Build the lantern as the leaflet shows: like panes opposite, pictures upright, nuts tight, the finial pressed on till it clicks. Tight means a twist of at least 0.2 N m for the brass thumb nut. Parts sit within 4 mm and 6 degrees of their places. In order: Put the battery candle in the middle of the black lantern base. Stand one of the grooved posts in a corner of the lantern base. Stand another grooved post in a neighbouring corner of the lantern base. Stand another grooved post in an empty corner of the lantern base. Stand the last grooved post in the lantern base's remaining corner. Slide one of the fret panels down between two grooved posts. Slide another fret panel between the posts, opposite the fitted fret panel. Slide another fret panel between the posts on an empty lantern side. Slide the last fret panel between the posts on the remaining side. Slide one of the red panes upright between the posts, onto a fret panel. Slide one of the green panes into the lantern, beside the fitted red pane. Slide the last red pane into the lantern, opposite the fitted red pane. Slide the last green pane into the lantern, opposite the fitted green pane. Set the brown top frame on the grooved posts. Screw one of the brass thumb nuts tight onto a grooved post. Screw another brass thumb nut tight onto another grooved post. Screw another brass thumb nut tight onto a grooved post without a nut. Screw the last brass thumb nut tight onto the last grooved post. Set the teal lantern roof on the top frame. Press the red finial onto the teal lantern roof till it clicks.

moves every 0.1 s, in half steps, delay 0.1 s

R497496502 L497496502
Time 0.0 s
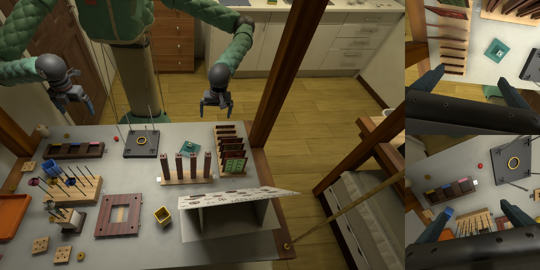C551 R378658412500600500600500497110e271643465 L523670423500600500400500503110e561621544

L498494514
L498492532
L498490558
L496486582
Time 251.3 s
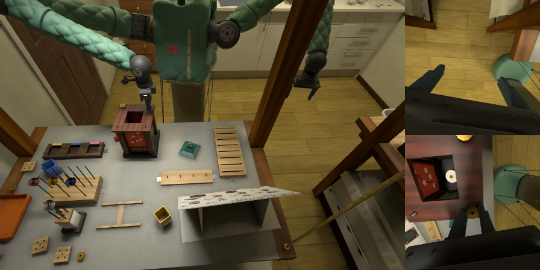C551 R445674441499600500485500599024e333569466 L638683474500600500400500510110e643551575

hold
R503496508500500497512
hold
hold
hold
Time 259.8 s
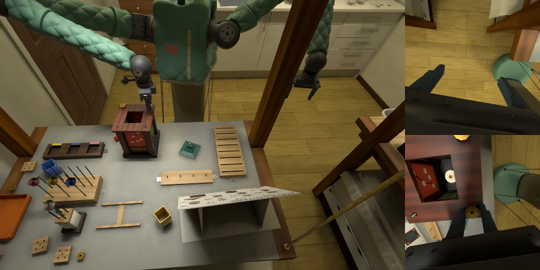C551 R445674441500600500485500599036e332570466 L638682474500600500400500510110e643551575

R500498503500500500500
hold
hold
hold
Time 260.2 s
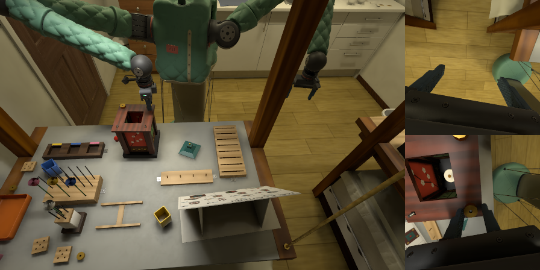C551 R445674441500600500485500599036e332570465 L638682474500600500400500510110e643551575

hold
R497498502500456500500
R497498502500412500500e493524491
R498498501500394500500
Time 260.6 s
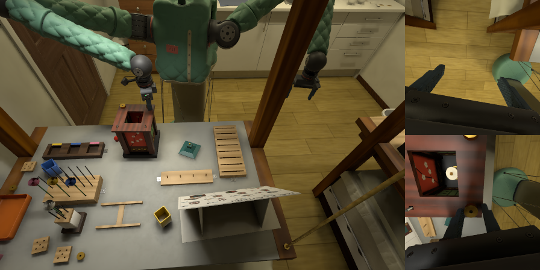C551 R445674441500600500457500590036e331572465 L638682474500600500400500510110e643551575

R500498503500392500500e491526489
R498498501500392500500
R498498501500392500500e491526492
R498498504500392500500
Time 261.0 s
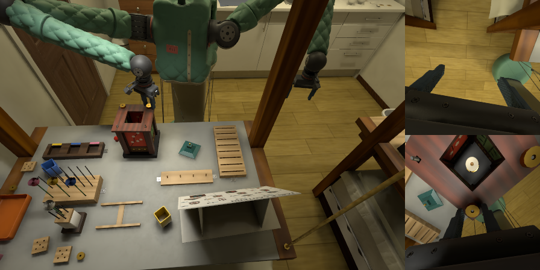C551 R445674441500600500406500533036e329578464 L638683474500600500400500510110e643551575

R498498504500392500500e494524492
R500498503500390500500
R498498501500392500500e495522491
R497498502500392500500
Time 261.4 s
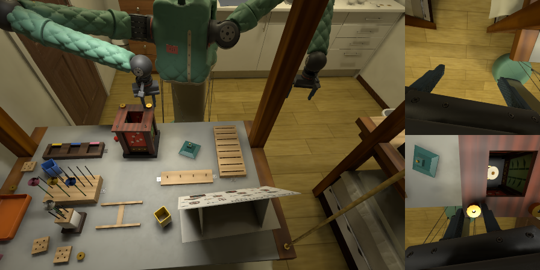C551 R445674441499600500410499457036e327583463 L638682474500600500400500510110e643551575

R498498501502392499500e494524492
R498498501502392499500
R497498502500392500500e497520492
R498498504499392498500
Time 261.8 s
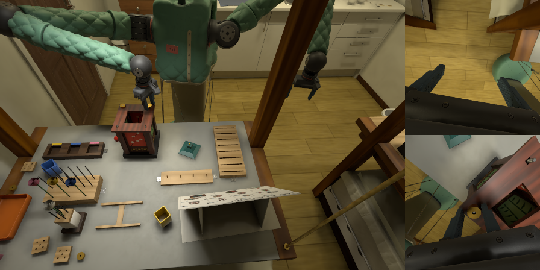C551 R445674441500600500467500406036e325587462 L638682474500600500400500510110e643551575

R500498503500390500500e497518492
R498500501500394500500
R498498501500392500500e499518493
R498498504500394500500
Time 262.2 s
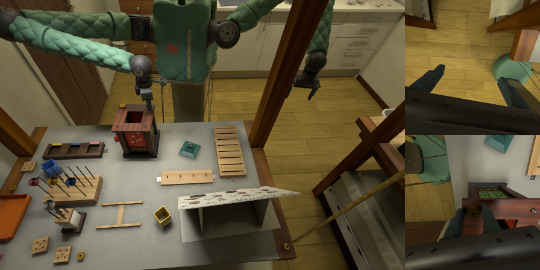C551 R445674441500600500543500410036e324591461 L638682474500600500400500510110e643551575

R498498504500392500500e499518493
R498498501500392500500
R498498501500390500500e499518493
R498498501500394500500
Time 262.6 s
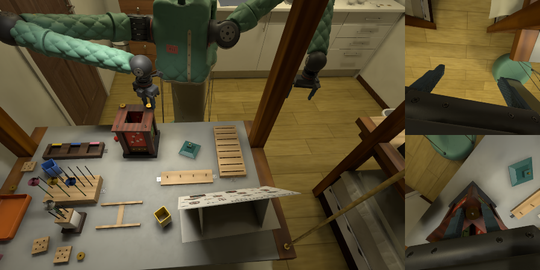C551 R445675441500600500595500468036e323595460 L638682474500600500400500510110e643551575

R497496502500394500500e499514496
R498498504500392500500
R498498504500392500500e501516494
R498498501500394500500
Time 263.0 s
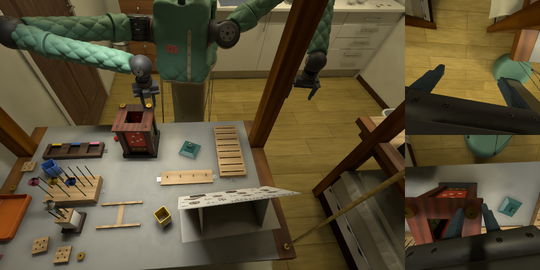C551 R445674442500600500590500545036e323599460 L638683474500600500400500510110e643551575

R498498501500402500500e501514494
R497500502500436500500
hold
hold
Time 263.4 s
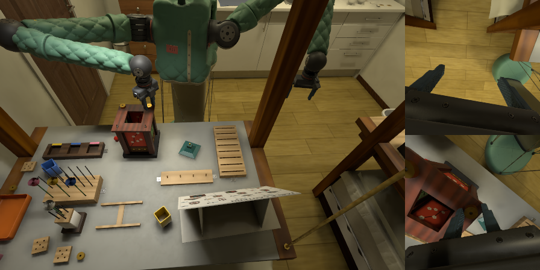C551 R445675441500600500559500581036e322601460 L638682474500600500400500510110e643551575

R500496503500500500500
hold
R498498501500500500474
hold
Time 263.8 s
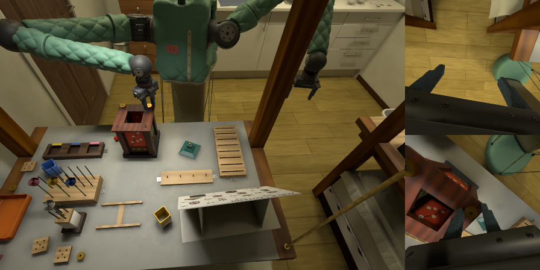C551 R445674441500600500559500581031e322600460 L638682474500600500400500510110e643551575

hold
hold
hold
hold
R501498507500544500500
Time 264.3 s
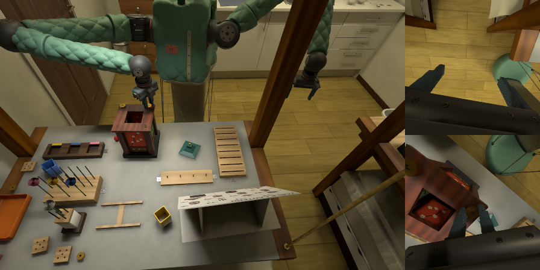C551 R445674441500600500559501580024e322600460 L638682474500600500400500510110e643551575

R501498507500586500500e503490498
R501498507500606500500
R501498507500606500500e506484498
R502498509500606500500
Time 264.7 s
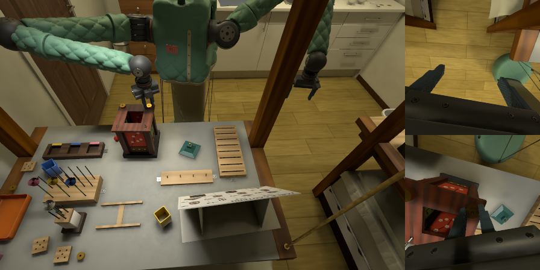C551 R445674441499600500594501535024e323598460 L638682474500600500400500510110e643551575

R502498509499610498500e507484499
R502498509500608497500e504484502
R502498509502608499500e509484498
R502498509502608499500e506488498
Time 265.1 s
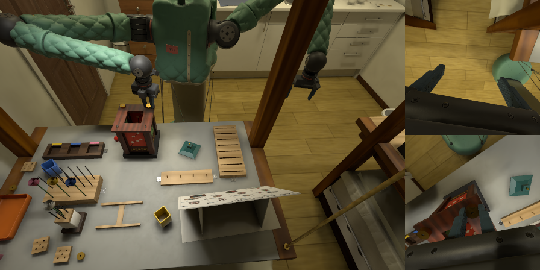C551 R445674441499600499591501458024e324594461 L638682474500600500400500510110e643551575

R503498508500608497500e504488499
R503498508500608497500e506486501
R503498508500608497500e506486501
R503498508500606497500e506488501
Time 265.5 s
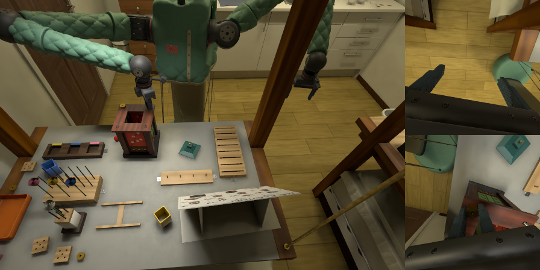C551 R445674441499600500535500406024e325590461 L638683474500600500400500510110e643551575

R503498508500606497500e506486501
R503498508499608498500e504486499
R503498508499608498500e507486499
R503498508499606498500e507484499
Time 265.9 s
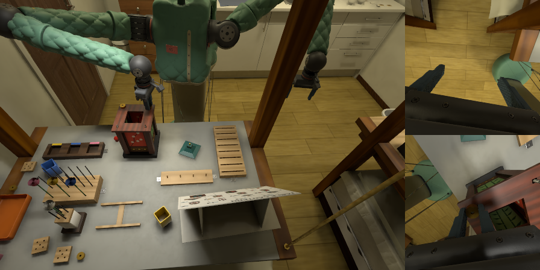C551 R445675441499600500460500409024e326586462 L638682474500600500400500510110e643551575

R503498508499606498500e510480500
R502498506500608497500e508482501
R502498506500608497500
R502498506499608498500e508482501
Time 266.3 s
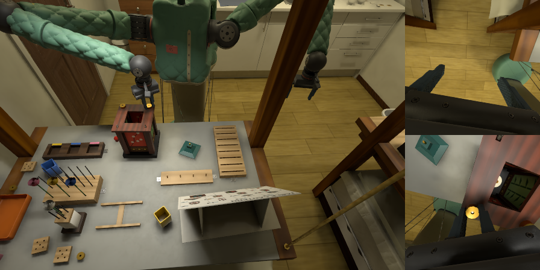C551 R445675441499600500407499463024e327582463 L638682474500600500400500510110e643551575

R502498506499606498500
R502498506500608497500e514476502
R502498506500608497500
R502498506500610497500
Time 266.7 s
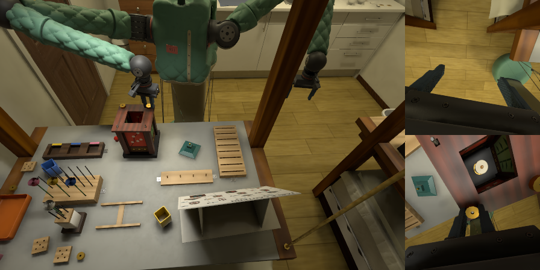C551 R445675441500600499407500537024e329577464 L638682474500600500400500510110e643551575

R502498506502604499500e513480500
R500498503500568500500
R497498502500528500500
hold
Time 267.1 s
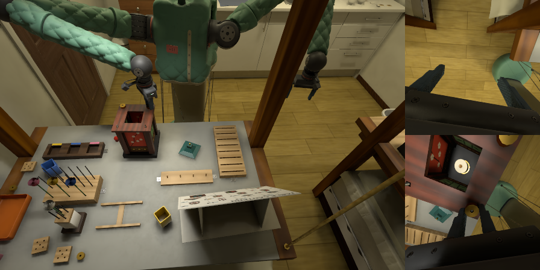C551 R446675441499600500443500582026e331573465 L638683474500600500400500510110e643551575

hold
R497498502500500500510
hold
hold
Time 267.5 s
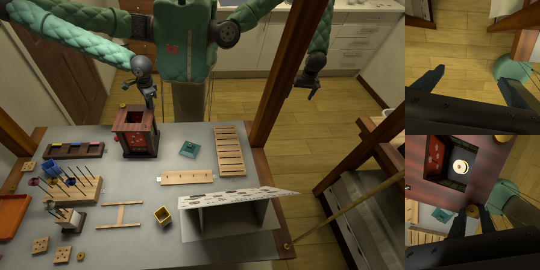C551 R446675441500600500444500583026e330574465 L638682474500600500400500510110e643551575

hold
hold
hold
R493474498
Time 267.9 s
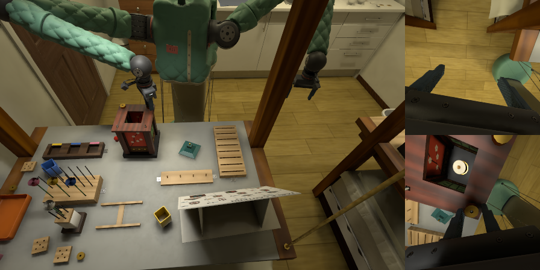C551 R445675441500600500444500583036e330574465 L638682474500600500400500510110e643551575

R484452490
R460446468
R435458447
R421472433e454520542
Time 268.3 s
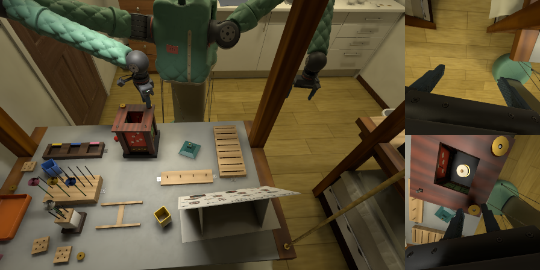C551 R440666436500600500444500583036e323574473 L638683474500600500400500510110e643551575

R416486426e461522534
R418494425e466526527
R416498426e472528522
R416498426e475524520
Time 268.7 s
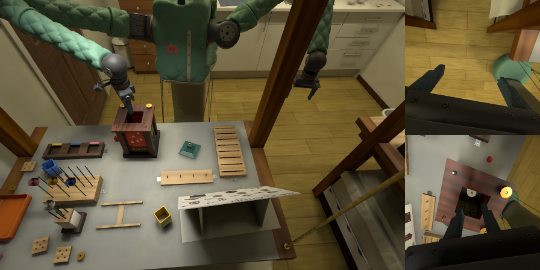C551 R423664420500600501444500583036e315579480 L638682474500600500400500510110e643551575

R415496425
R415498425
R412498424
R412498424e491518502
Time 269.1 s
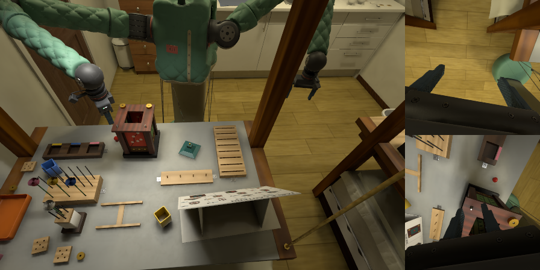C551 R406664404500600501444500583036e310585484 L638682474500600500400500510110e643551575

R415498425e498510497
R418496425
R416496426
R416496426
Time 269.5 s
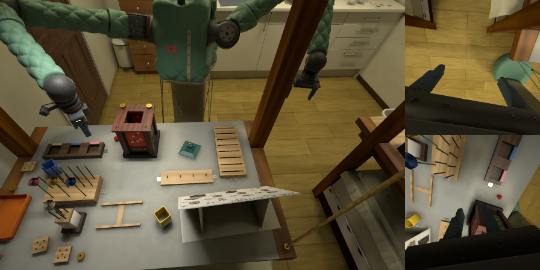C551 R388663387500600501444499583036e309587483 L638682474500600500400500510110e643551575

R418498429
R434496443e509506480
R453498460e509502483
R477496480
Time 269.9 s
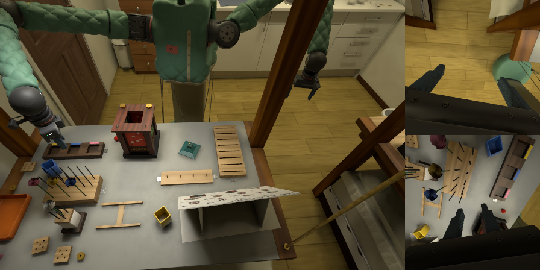C551 R373663373500600501444500583036e310589481 L638682474500600500400500510110e643551575

hold
R498496501
hold
hold
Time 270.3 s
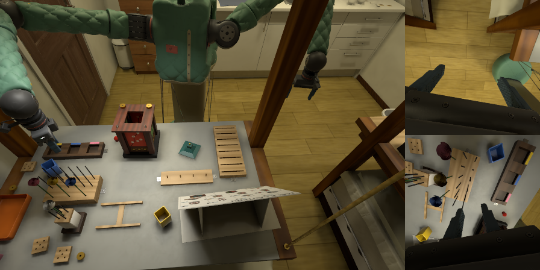C551 R371663371500600500444500583036e310589481 L638682474500600500400500510110e643551575

B502505500
B504514500
B506525500
B509534500
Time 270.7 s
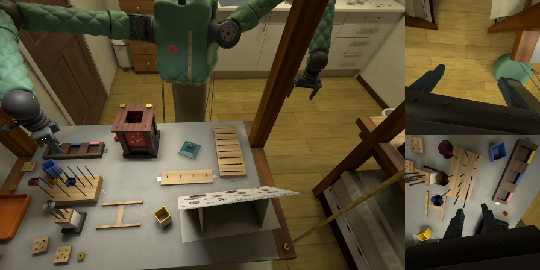C551 R375664370500600500444500583036e315589478 L642682472501600500400501510110e649551573

B511543500
B512549500
B514553500
B515556500
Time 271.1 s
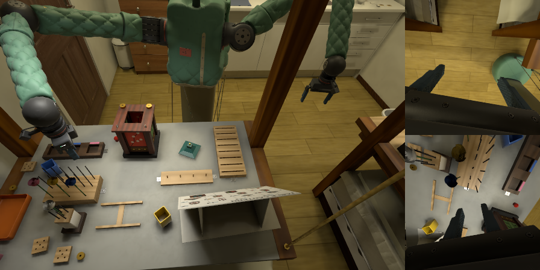C551 R396663362500600500444500583036e334589472 L662683465500600500400500510110e668551566

R497498502 B515557500
B514555500
B513550500
B512545500
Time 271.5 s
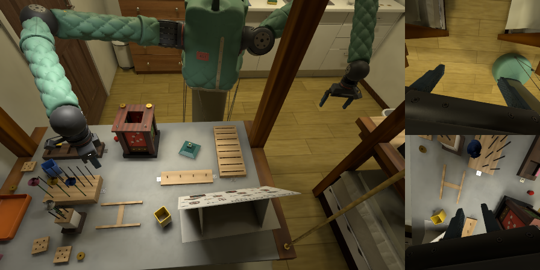C551 R418663354500600500444499583036e356589464 L685683456500600500400500510110e690551558

B510537500
B507528500
B504518501
hold
